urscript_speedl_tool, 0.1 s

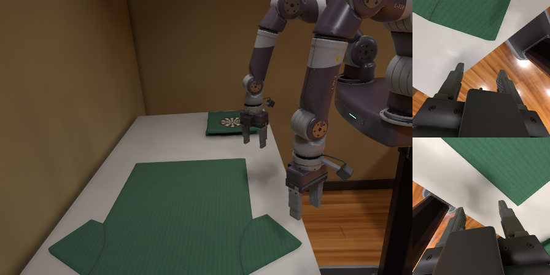R 142 506 1080, 0 100 0, -74 0 68, 63. L 207 492 646, 0 100 0, 81 0 58, 63. Base. Camera 657, -3 40 92, 100 8 0

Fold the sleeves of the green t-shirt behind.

speedl(in_tool([-0.062, 0.112, 0.092, -0.02, -0.02, -0.60]), a=5) # right
rq_move(95) # right
speedl(in_tool([0.058, 0.009, 0.113, 0.00, 0.01, 0.64]), a=5) # left
rq_move(95) # left
set_base([0.000, 0.000, 0.00])
